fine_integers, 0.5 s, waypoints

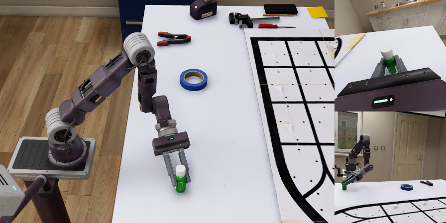R 473 -82 54, 29 -84 -47, -95 -32 0, 32. Camera 471 -811 1073, -4 71 -70, 100 4 -1
47337,-8232,5369,18510,-13225,11155,3229

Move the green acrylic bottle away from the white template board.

47351,-8207,5139,18537,-13232,11146,6629
